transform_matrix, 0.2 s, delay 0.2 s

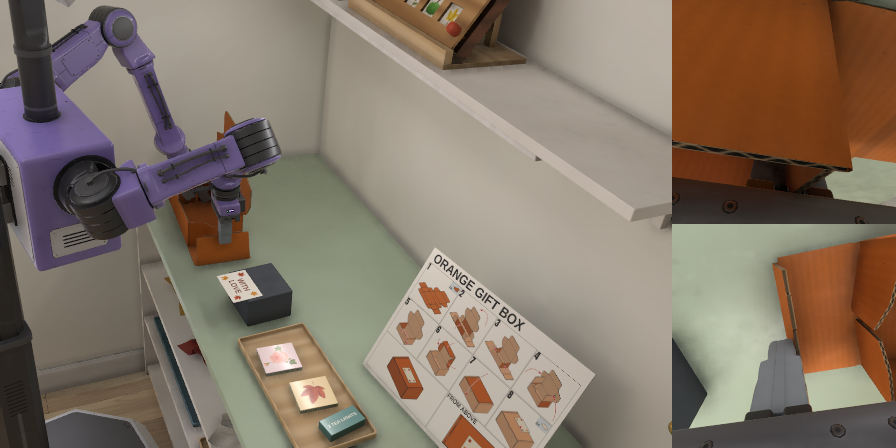R 433 -38 877, 0 0 -100, 25 97 0, 0. L 531 254 820, 44 -12 -89, 26 97 0, 7. Base. Camera -311 -1351 1874, 54 65 -53, 80 -59 9
right matrix: -0.967 0.253 0.001 0.433 0.253 0.967 0.001 -0.038 -0.001 0.001 -1.000 0.877; gripper: 0.000
left matrix: -0.860 0.259 0.439 0.531 0.229 0.966 -0.121 0.254 -0.455 -0.004 -0.890 0.820; gripper: 0.007
base: 0.000 0.000 0.000

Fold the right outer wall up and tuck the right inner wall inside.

right matrix: -0.967 0.253 -0.003 0.433 0.253 0.967 -0.018 -0.049 -0.001 -0.018 -1.000 0.862; gripper: 0.040
left matrix: -0.859 0.268 0.437 0.531 0.237 0.963 -0.126 0.256 -0.454 -0.004 -0.891 0.806; gripper: 0.000
base: 0.000 0.000 -0.001
